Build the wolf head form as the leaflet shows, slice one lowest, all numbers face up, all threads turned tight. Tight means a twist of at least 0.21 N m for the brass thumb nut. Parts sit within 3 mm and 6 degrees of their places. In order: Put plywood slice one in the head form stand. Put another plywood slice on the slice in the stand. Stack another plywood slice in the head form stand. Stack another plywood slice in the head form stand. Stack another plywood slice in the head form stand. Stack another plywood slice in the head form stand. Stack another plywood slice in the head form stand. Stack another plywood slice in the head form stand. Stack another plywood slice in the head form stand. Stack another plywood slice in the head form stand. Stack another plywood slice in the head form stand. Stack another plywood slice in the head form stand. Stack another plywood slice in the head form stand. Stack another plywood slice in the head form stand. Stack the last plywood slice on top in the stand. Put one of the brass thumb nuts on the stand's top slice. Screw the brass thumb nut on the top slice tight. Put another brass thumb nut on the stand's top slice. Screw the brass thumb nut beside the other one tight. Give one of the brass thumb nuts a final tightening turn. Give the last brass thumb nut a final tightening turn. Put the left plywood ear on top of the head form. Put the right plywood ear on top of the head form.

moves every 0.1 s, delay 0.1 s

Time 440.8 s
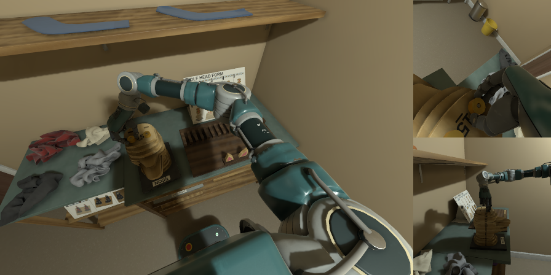C553 R422611334499600500421500439023t515527624i524564626m506565624r490540565l479539559e517563330 E480553

R500500498501543500500t503526491m500491497r500500497l501500497
R499500498501541501500t504526491i497485495m499490497r500500497
R499500498500540500500t504525491l500500498e510489502
R499500499500540500500t505523492i497487496m499491497r500500497l500500498
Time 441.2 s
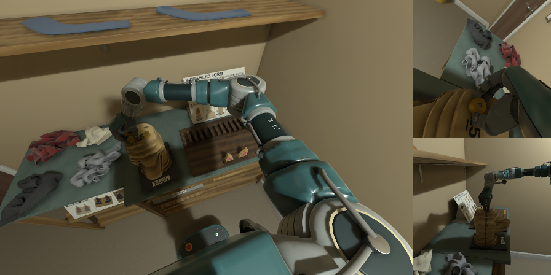C553 R422611335500600500400500491019t513529624i524563625m506563624r491540561l479539555e527558332 E480553

R499500499500540500500t505520493i498488496m500493497l500500498
R499500499500542500500t504518495i499489497m500494498r500501497l500501498
R499500499500547500500t503517495i499490497m501495498l500501498
R498500498501551499500t503516495i498491497m500496498r499501498e466498494
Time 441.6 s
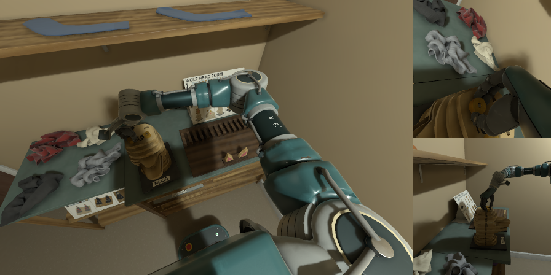C553 R422611335500600500412500548019t515528624i524563626m506562624r491540558l479540553e526556332 E480553

R498500498501554499500t503515496m500496499r499501499l500501499
R498499499501555499500t503514496i498492498m500496499
R498499499500555499500t504517495r500502499e452506483
R498499499500555499500t503511498i499495499m500497499r500501500
